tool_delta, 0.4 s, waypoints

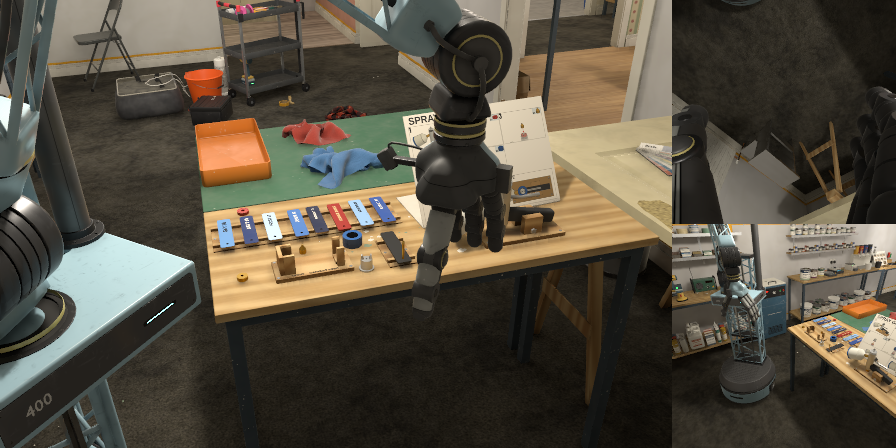R 133 449 677, 0 100 0, 51 0 86, 152, tips 0 -92 176, 30 90 178, 0 90 178, -30 90 178. Base. Camera 1628, -2 49 87, 100 4 0

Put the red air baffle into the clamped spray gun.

R500501500i500500500m500500500r500500500 B570508640
